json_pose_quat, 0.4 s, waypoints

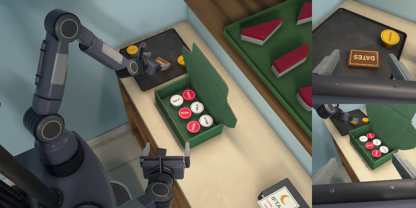R 389 -97 285, 47 72 -50, 87 -49 10, 110. L 578 382 73, 74 34 -57, 42 -91 0, 95. Base. Camera 230 -465 1194, 18 49 -85, 90 -44 -6
{"right": {"position": [0.389, -0.097, 0.285], "rotation": [0.211, -0.736, -0.459, -0.451], "gripper": 0.110}, "left": {"position": [0.578, 0.382, 0.073], "rotation": [0.099, -0.866, -0.190, -0.452], "gripper": 0.095}, "base": [0.000, 0.000, 0.000]}

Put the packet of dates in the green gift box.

{"right": {"rotation": [0.211, -0.735, -0.459, -0.452]}, "left": {"position": [0.601, 0.391, 0.031]}}
